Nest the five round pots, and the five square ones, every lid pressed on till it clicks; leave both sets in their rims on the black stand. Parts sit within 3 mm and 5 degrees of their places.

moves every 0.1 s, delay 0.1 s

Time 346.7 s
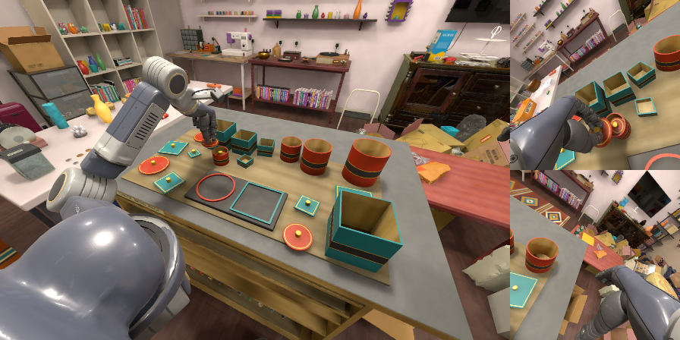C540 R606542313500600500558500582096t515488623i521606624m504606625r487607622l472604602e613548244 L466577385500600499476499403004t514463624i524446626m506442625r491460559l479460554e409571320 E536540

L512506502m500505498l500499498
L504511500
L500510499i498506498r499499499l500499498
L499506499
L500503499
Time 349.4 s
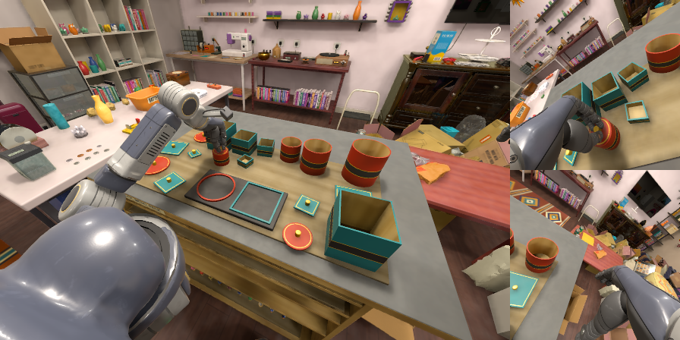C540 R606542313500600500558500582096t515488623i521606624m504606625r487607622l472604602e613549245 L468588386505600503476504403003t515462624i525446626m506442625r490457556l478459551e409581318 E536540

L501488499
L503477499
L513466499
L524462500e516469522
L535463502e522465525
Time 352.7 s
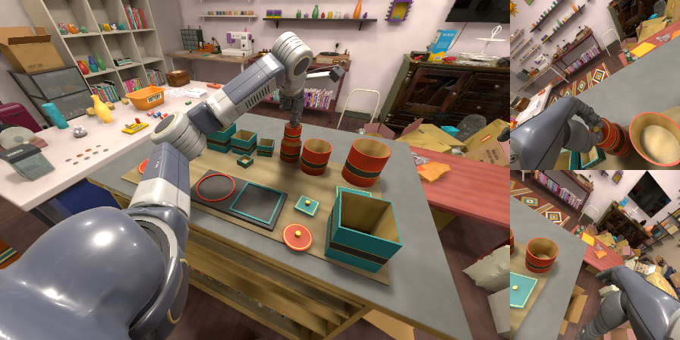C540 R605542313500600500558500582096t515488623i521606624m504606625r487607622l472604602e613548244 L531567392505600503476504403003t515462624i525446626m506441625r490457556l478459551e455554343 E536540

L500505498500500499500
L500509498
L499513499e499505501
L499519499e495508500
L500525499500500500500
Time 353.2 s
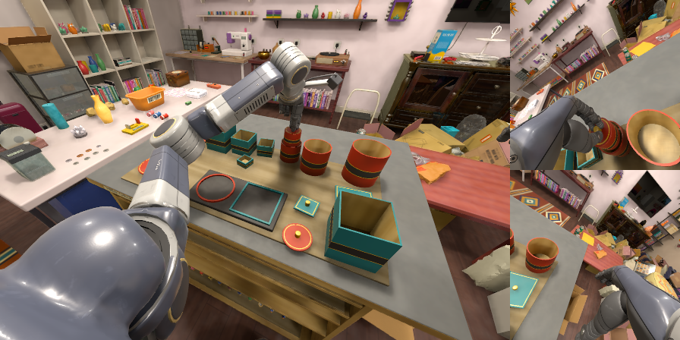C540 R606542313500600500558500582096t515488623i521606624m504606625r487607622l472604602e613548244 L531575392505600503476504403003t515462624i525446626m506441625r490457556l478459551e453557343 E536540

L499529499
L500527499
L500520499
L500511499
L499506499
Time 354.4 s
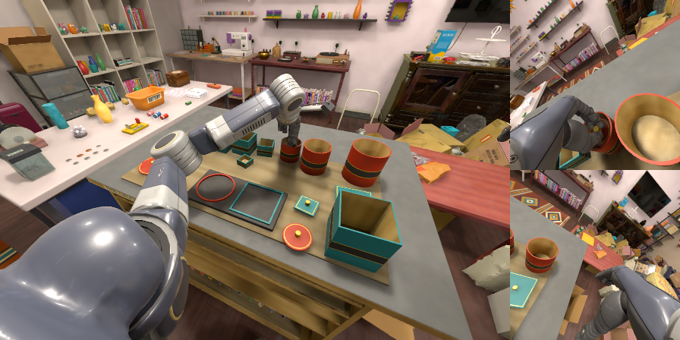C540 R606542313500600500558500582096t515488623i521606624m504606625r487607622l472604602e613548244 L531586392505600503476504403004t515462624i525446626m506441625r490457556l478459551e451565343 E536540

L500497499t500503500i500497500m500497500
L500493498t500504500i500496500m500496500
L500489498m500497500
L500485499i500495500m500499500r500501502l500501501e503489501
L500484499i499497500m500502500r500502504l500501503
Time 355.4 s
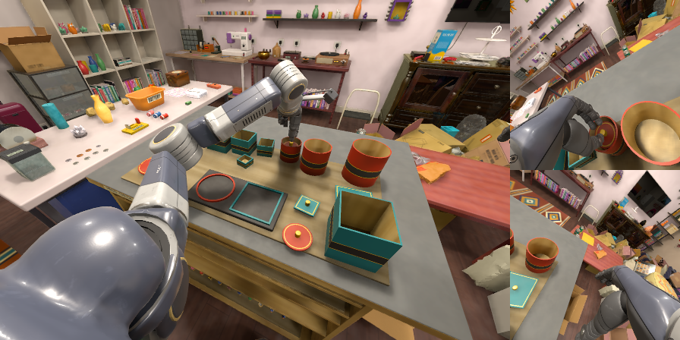C540 R605542313500600500558500582096t515488623i521606624m504606625r487607622l472604602e613548244 L531580392505600503476504403013t515467624i524439626m506439625r490460563l479461557e452561343 E536540

R503495496e502494494 L499494496500501500500t500512500i500489499m500489500r500500502
R509492492500501500500e505485484 L499488492500503500500
R520491485500503500500e509484472 L498485483500508500500i500493500
R531492477500505500500e509493475 L498485475500514501500
R537494473500505500500e509503480 L497488470500517501500
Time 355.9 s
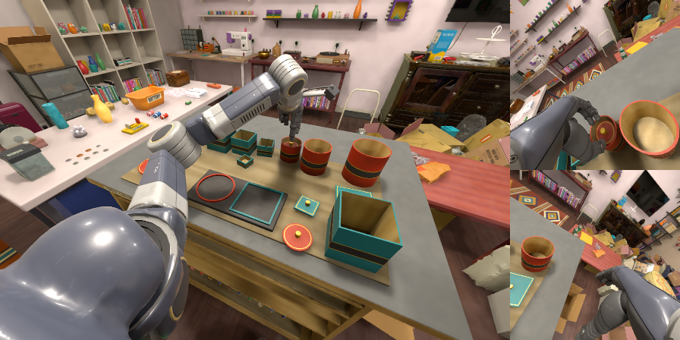C540 R612539309500600500560500580096t515488623i521606624m504606625r487607622l472604602e616543235 L530575387505600502467504406035t514478624i524428625m507428625r490460565l479461559e449559342 E536540

R539497472500505500500e509510482 L497492467500518500500
R540499472500506500500e508510482 L497495467500518500500
R540501472500506500500e507510483 L497497467500518501500
R540503472500506500500 L497498467500518501500
R540505472500506500500 L496499467500518501500
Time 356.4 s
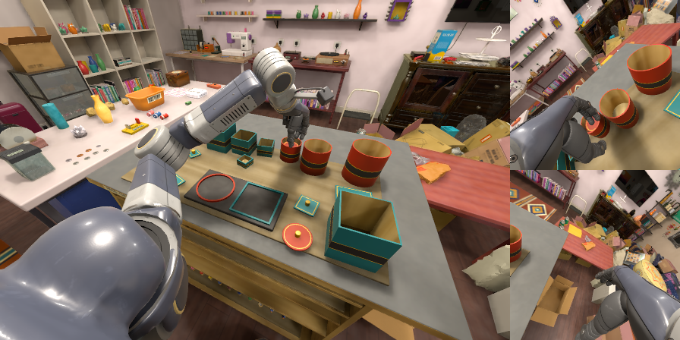C540 R636539293500600500569500572096t515488623i521606624m504606625r487607622l472604602e621548225 L529572368504600502435504424036t514479624i524428625m507428625r490460565l479461559e443563341 E536540

R540508472500506499500 L496500466500518501500
R538511472500505499500e505510477 L497501466499518501500
R534516475500505500500e504509475 L497502467499518500500e494509497
R529520479500504500500e504512478 L496502468500518500500e494508498
R517518487 L496503467500518501500e496507498
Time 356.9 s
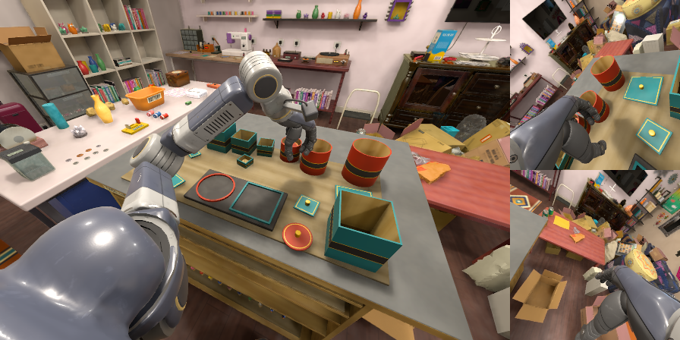C540 R654545280500600500575500566096t515488623i521606624m504606625r487607622l472604602e623553212 L527573352504600501415503447036t514479624i524428625m507428625r490460565l479461559e439567339 E536540

R507515494500501500500 L497504467499518501500
R501508498 L496505468500518501500
L496506468500518501500
L496506467500518500500
L496507467499518500500
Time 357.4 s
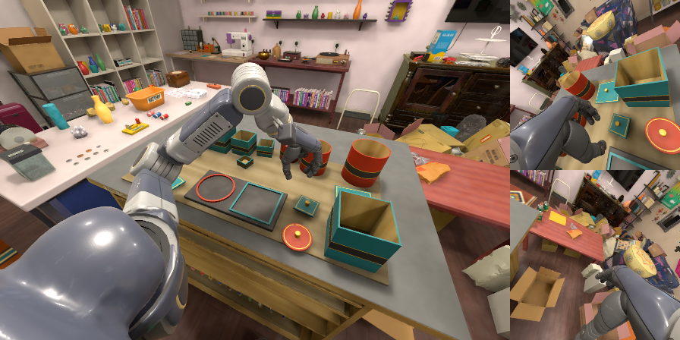C540 R658551278499600500576501565096t515488623i521606624m504606625r487607622l472604602e624557210 L526576332502600500402502482036t514479624i524428625m507428625r490460565l479461559e439574339 E536540

L496508468500518501500
L497510468500518501500
L497513468500517501500e504510499
L497516469499516501500
L497519475499513500500
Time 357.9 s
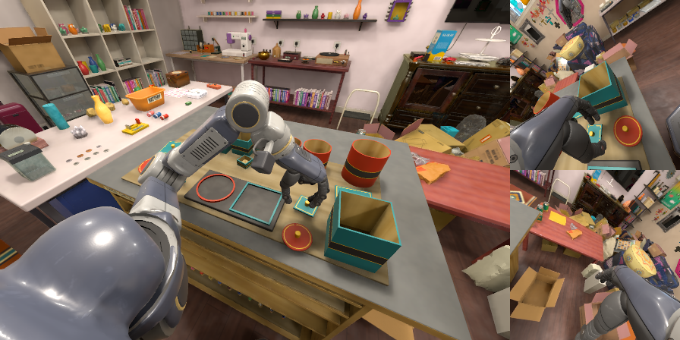C540 R658551278499600500576501565096t515488623i521606624m504606625r487607622l472604602e624557210 L524583315500600500401500515036t514479624i524428625m507428625r490460565l479461559e441580338 E536540

L498520482500510500500
L498517491
L499513497500502500500
L499508499
L499503500
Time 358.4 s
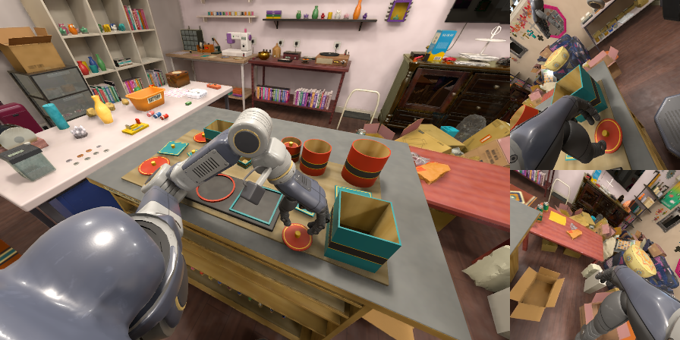C540 R658551278499600500576501565096t515488623i521606624m504606625r487607622l472604602e624557210 L524591311500600500403500524036t514479624i524428625m507428625r490460565l479461559e441587336 E536540

L499501500
hold
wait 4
R498499499 L499500500
hold
hold
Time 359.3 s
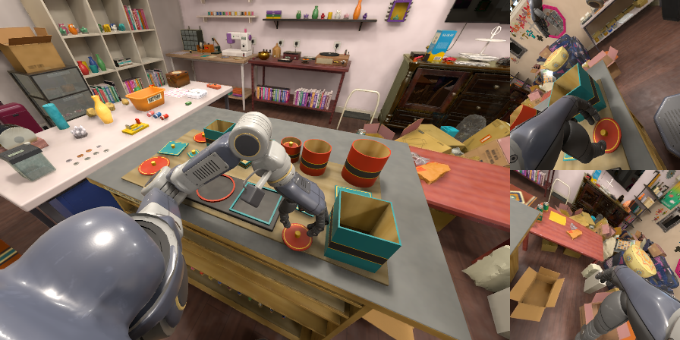C540 R657551278499600500576500565096t515488623i521606624m504606625r487607622l472604602e624557210 L524592311500600500403500524036t514479624i524428625m507428625r490460565l479461559e440588336 E536540

R499499499
hold
L499500500t501495500i500503500m500504500
L499505500i500504500m500505500
L499510500t500495500i500504500m500505500
L499512499t500496500i500504500m500505500
L499510500t500496500i500504500m500505500
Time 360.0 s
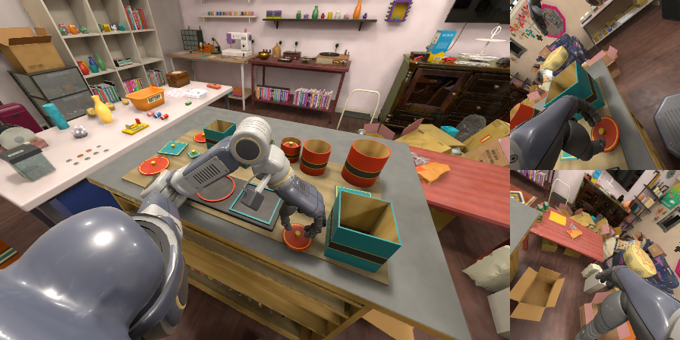C540 R657551278499600500576501565096t515488623i521606624m504606625r487607622l472604602e623557211 L524595311500600501403499524026t515474624i524433625m507434625r490460565l479461559e439590334 E536540

L498508500t500496500i500504500m500505500
L498507502t500496500i500504500m500505500
L497499503499500500500t500496500i500504500m500505500
Lt500496500i500504500m500505500
L497497502499500499500t500496500i500504500m500505500
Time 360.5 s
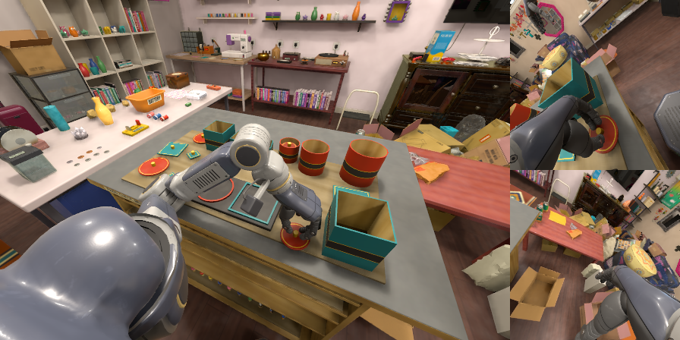C539 R657552279499600500576501565096t515488623i521606624m504606625r487607622l472604602e622557212 L523597312499600502403499525013t515468624i524439625m507441625r490460565l479461559e437592334 E536540

Lt500496500i500504500m500505500
L497497501t500496500i500504500m500506500
L496500502500500500500t500501500i500505500m500501499
L497502502500500500500i500505500
hold
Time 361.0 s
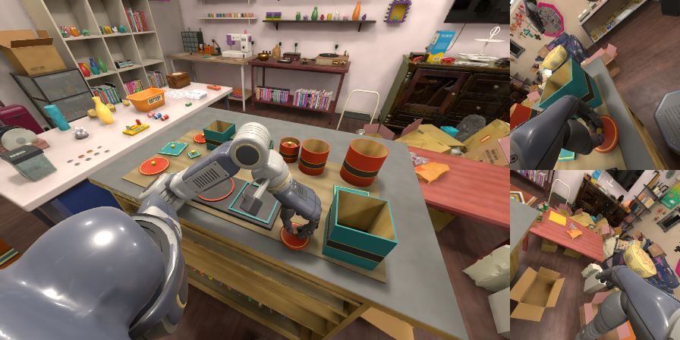C539 R657551279499600500576501565096t515488623i521606624m504606625r487607622l472604602e622557212 L523597313499600503403498525008t515468625i524445626m507445625r490460565l479461559e437592335 E536540

Lt500492498i499500499m499504499l500500499e500495502
L497500501m499505499r500500498l500500498e497492502
Lr500500497l500500497e495488503
Li499503499
Lt500495499m500503499r500500497l501499498
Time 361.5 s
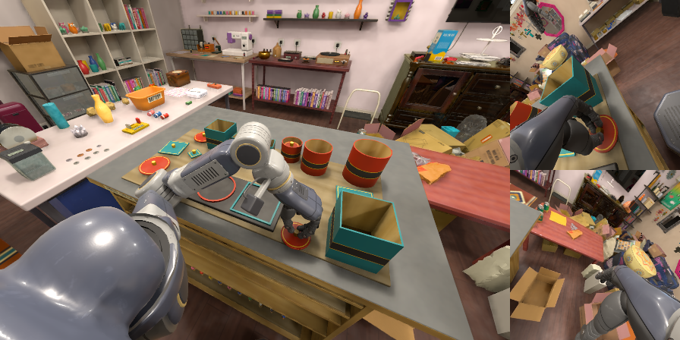C540 R658550278499600500576500565096t515488623i521606624m504606625r487607622l472604602e624556211 L523597311499600502403499525005t515465624i524443625m506446625r490460563l478461556e437588334 E536540

Lr499499498
hold
Ll500500499
Lt501491498i499504499m500505498e497495500
L499499499t501487496i499506498m500507497r500499498l500500498e491485502
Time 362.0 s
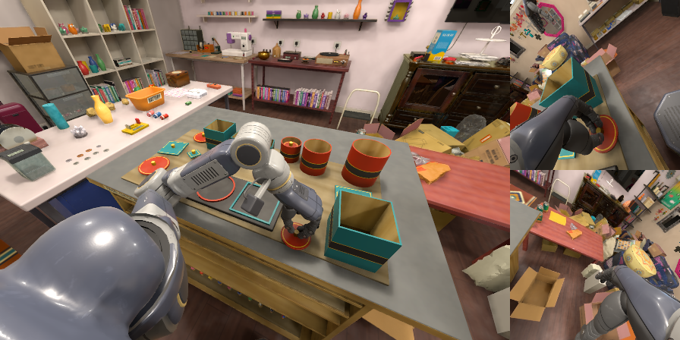C540 R658551278499600500576501565096t515488623i521606624m504606625r487607622l472604602e624556210 L523597311499600502403499525005t515465625i524444625m506446626r490459561l479460555e436587334 E536540

Lr500499497e486477502
Ll500499498e485474501
Lr500499497l500499498e490481500
Lm499507496l500499498
hold
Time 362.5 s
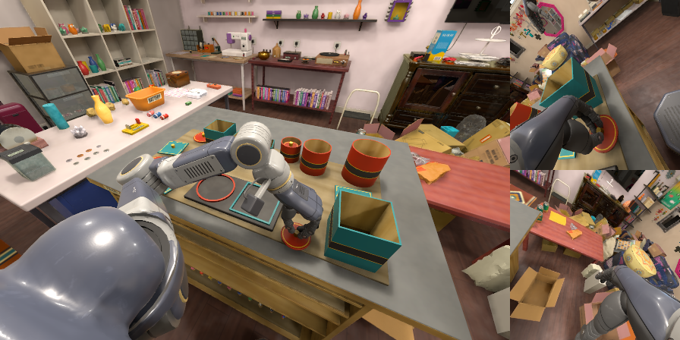C540 R658551278499600500576500565096t515488623i521606624m504606625r487607622l472604602e624556211 L523597311499600502403499525004t515464624i524444625m506447625r490457557l478459552e431577335 E536540

hold
R499499499
R499497499 L499501500
R499495499e500495501 Le499499499
R499492500e500493501 Le498497498
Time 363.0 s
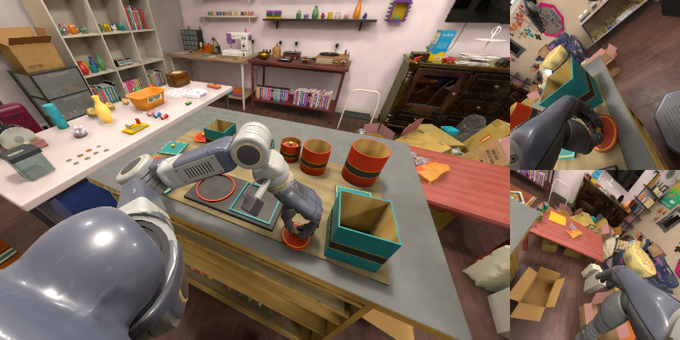C540 R658550278499600500576501565096t515488623i521606624m504606625r487607622l472604602e624556211 L523598312499600502403499525004t515464624i524444625m506447625r490457557l478458551e430578335 E536540

R499490499e500490501 Le498496497
R499488499e500489501 Le498496496
R499486499e500486501 Le497496496
R499484500e500484501 Le497495495
R499482499e500483501 L499501499e497494494
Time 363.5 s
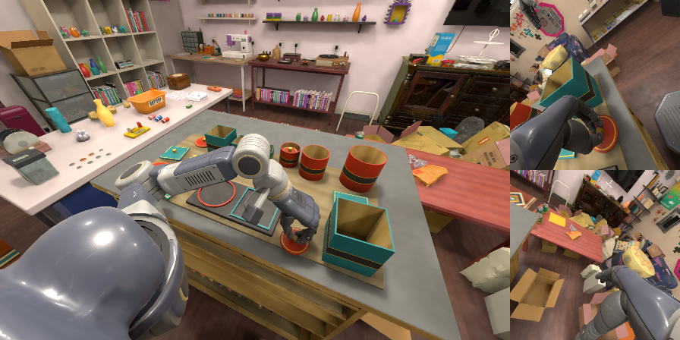C540 R658550278499600500576501565096t515488623i521606624m504606625r487607622l472604602e624557211 L523606312499600502403499525004t515464624i524444625m506447625r490457557l478458551e429583332 E536540

R499480499e500481501 Le496493493
R499480499e500480500 Le496493493
R499479499e500479501 Le497493493
R499478499e500479502 Le497493493
R499477500e500479502 Le497492493
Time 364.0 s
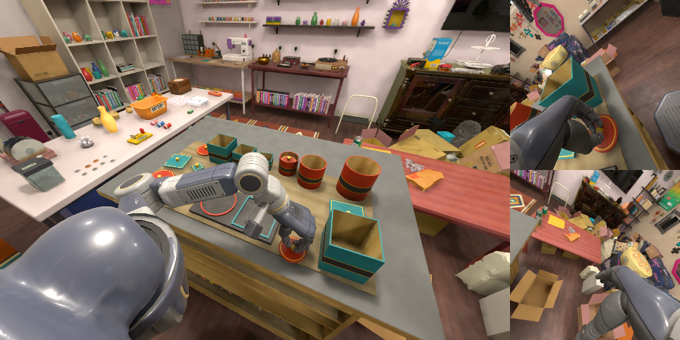C540 R658550278499600500576501565096t515488623i521606624m504606625r487607622l472604602e624556211 L523615311499600502403499525004t515464624i524444625m506447625r490457557l478458551e427589329 E536540

R499478500e500479502 Le497492493
R498478499e500479502 Le497492493
R498480499e500481501 Le497492493
R499481499e500482501 Le497491492
R499482499e500482500 Le497490492
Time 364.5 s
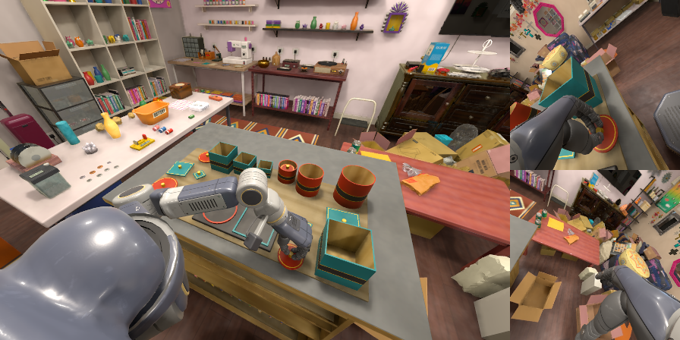C540 R657549278499600500576501565096t515488623i521606624m504606625r487607622l472604602e623556211 L523627311499600502403499525004t515464624i524444625m506447625r490457557l478458551e425596325 E536540

R499483499e500482500 Le497490492
R499485499e500484500 Le498489493
R499486499e500486500 Lt500489497i498506498m500507497r500499499e498490494
R499488500e500489501 L499499499e499493495
R499491500e500491501 Le500496497
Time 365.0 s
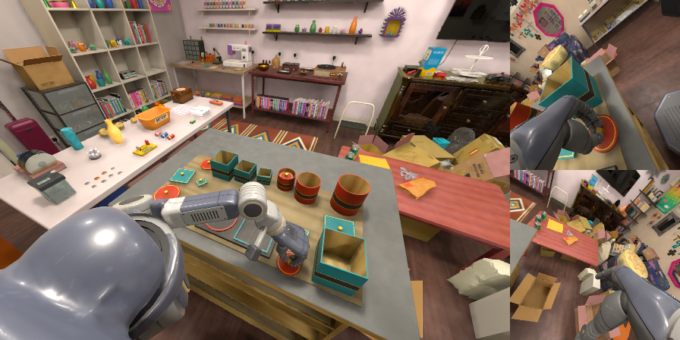C540 R657551278499600500576501565096t515488623i521606624m504606625r487607622l472604602e624557211 L523635311499600502403499525004t515465625i524444625m506448625r490457556l478458551e423599321 E536540

R499493500
R499495499e500496501 Le500498499
hold
hold
hold
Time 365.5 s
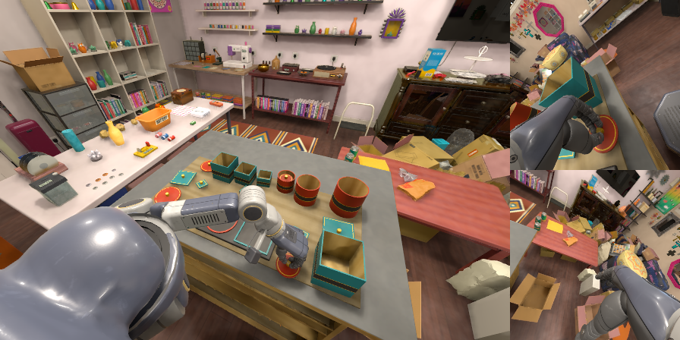C540 R657551278499600500576501565096t515488623i521606624m504606625r487607622l472604602e624556211 L523637311499600502403499525004t515465625i523444625m506448625r490457556l478458551e423599320 E536540

hold
L499500500499500500500t500493498i499504499m500504498
L499500500498500499500t500499500i500501500m500501500
L499501500t500501500i500499500m500499500
L499502499t500503500i500497500m500497500
Lt500503500i500496500m500496500
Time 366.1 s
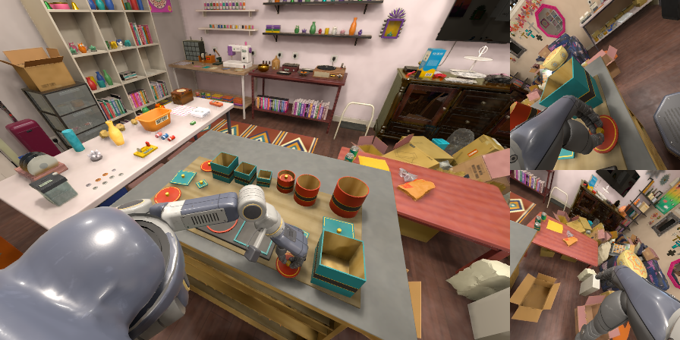C540 R657550278499600500576500565096t515488623i521606624m504606625r487607622l472604602e624556211 L523637311500600500403500525009t515467625i523442626m506446625r490457556l478458551e423600319 E536540

Lt500504500i500495500m500492500r500501501l500501501
Lt500502500i500497500m500493500r500500503l500501504
Lt500500499r500501504l500501503
Lt500492499i500505500m500505500r500502509l501502507
L499500500m500505500
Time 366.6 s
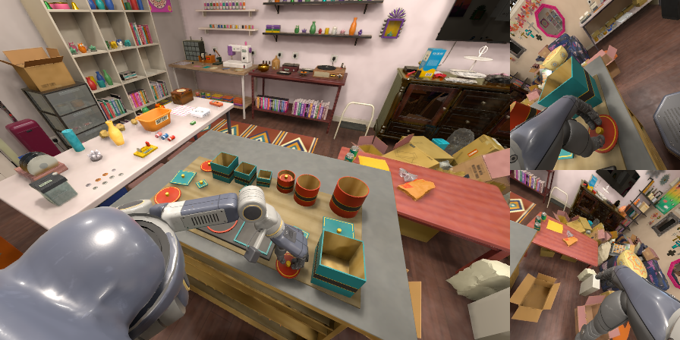C540 R657550278499600500576501565096t515488623i521606624m504606625r487607622l472604602e624556211 L523637311500600500403500525014t515468624i524439626m506439625r490458561l478460555e423600319 E536540

L499501500t500495500i500506500m500505500
Lt500501500i500501500m500505500
Li500501499m500505500
Lm500503500
Lt501493499i499505499m500500499
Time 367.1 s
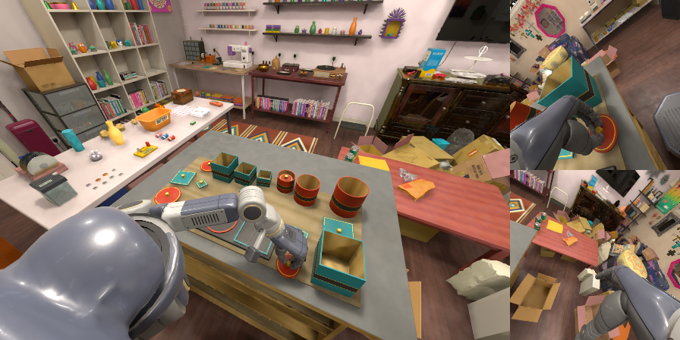C540 R657550278499600500576500565096t515488623i521606624m504606625r487607622l472604602e624556211 L523638311500600500403500525007t515467625i524442625m506447626r490459566l479461559e423600319 E536540

L499499499t501488497i499506499m500501498r500500497l501499498
L500497500t501490498m500501499
L500489504500499500500t501491497i499506498m500503498r500500497l501500497
L500481510500498500500r500500497l500500497
L502475522500496500500r500500497
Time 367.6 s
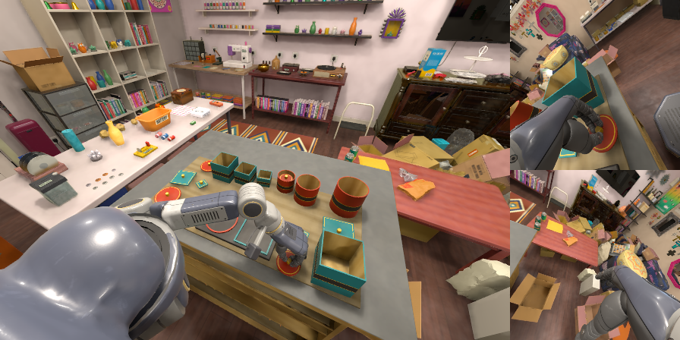C540 R657550278499600500576500565096t515488623i521606624m504606625r487607622l472604602e624556211 L524632315500600500403500523005t514464624i524443626m506446625r490459562l479461556e423598321 E536540

L503473535500493500500r500500497l500500498
L503474543500492500500i499506498r500500497l501499498
L503476546500491500500t502491497l501499498e506482514
L504479547500491500500r500499497l500499498e507482514
L504481548501491500500i498507498l500499498e510484513
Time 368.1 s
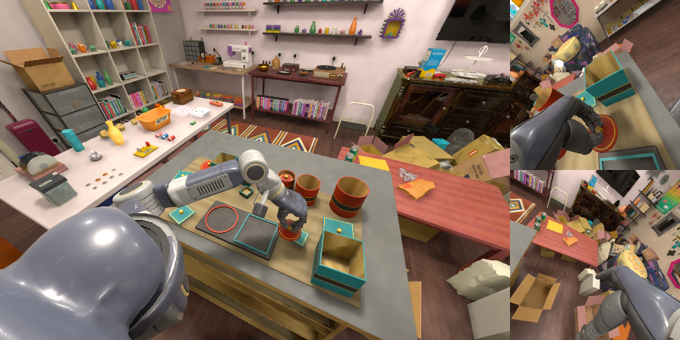C540 R657550278499600500576500565096t515488623i521606624m504606625r487607622l472604602e624556210 L526620336500600500400500509004t515464624i525443626m506446625r490459558l479460553e427590328 E536540

L504483549501491500500t502490497e511487512
L504484550501491500500i498508497r499499499l500499499e512486512
L504486550500491500500t502489497m500504499e515485513
L504487550500490500500e515486512
L503489550501490499500r500499499e517488511
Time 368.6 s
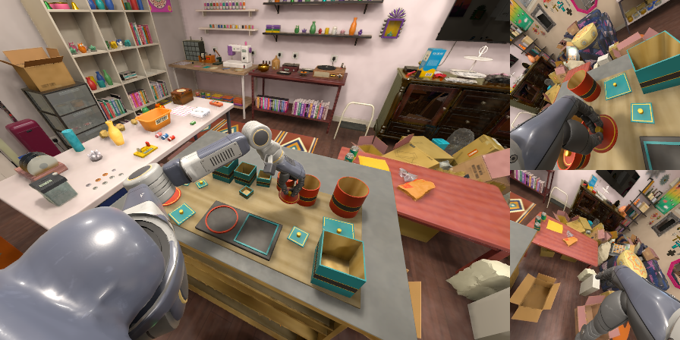C540 R657550278499600500576500565096t515488623i521606624m504606625r487607622l472604602e624556210 L528612364499600499400499491004t514464624i524444626m506446625r490458557l478458551e434582335 E536540

L503490550501490499500e519487511
L504492550501490500500e522486511
L504496548501491500500
L503503538501493500500
L501509526501495500500
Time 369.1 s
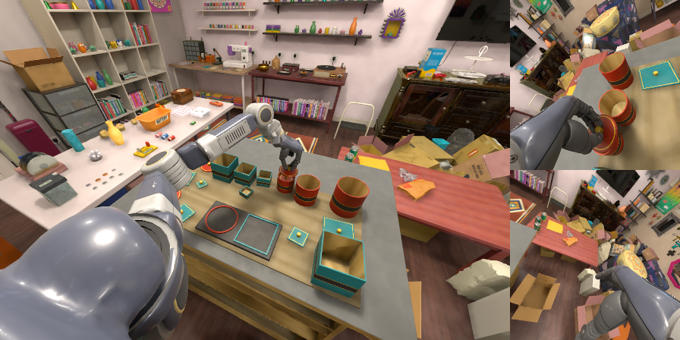C540 R657551278499600500576500565096t515488623i521606624m504606625r487607622l472604602e623556210 L530611391500600499403500474004t514464624i524444626m506446625r490457556l478458551e445576340 E536540

L500511513501497500500
L499512503
L499510499t503488496
L499507499
hold
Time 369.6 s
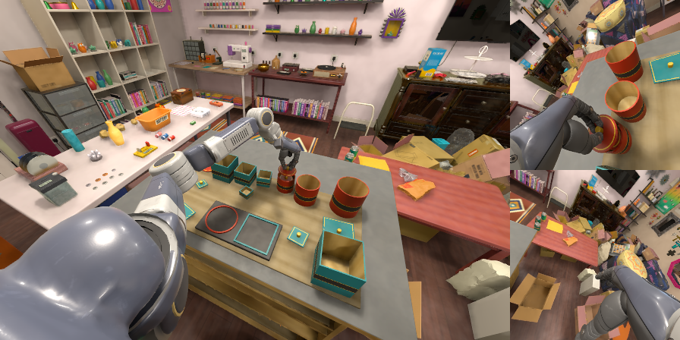C540 R657550278499600500576500565096t515488623i521606624m504606625r487607622l472604602e624556210 L531615393500600500404500472004t515464624i524444626m506446625r490457556l478458551e447579340 E536540

L499501499
hold
L499500499
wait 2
L498503499500500497500
L497507499499500495500
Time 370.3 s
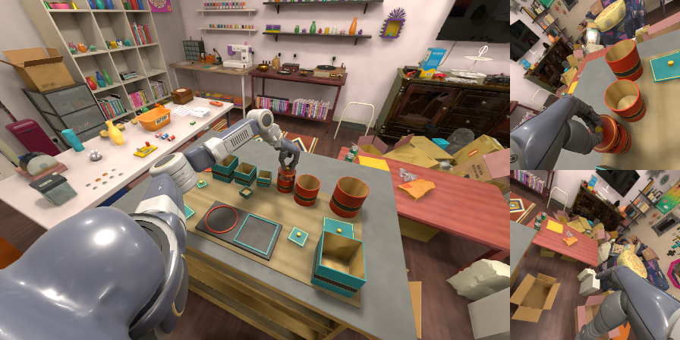C540 R657551278499600500576501565096t515488623i521606624m504606625r487607622l472604602e623556210 L530617393502600500404502472004t515464624i524443626m506446625r490457556l478458551e446580339 E536540

L498509499
L499508499t504489496i498509496m499503498
L500507499
L499505499e501501500
L499505499
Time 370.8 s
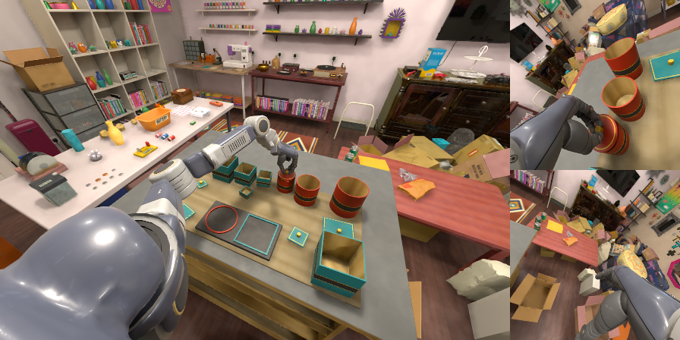C540 R657551278499600500576501565096t515488623i521606624m504606625r487607622l472604602e623556210 L530621393504600499404504472003t515463624i525443625m506447624r490457556l478458551e445583338 E536540

L499506499t503491498i497509497m501500500
L499507499t503493499i497508498
L499509499t503493498
Lt503492498i498509497m500501500
Lt503491497i498510496m500502499
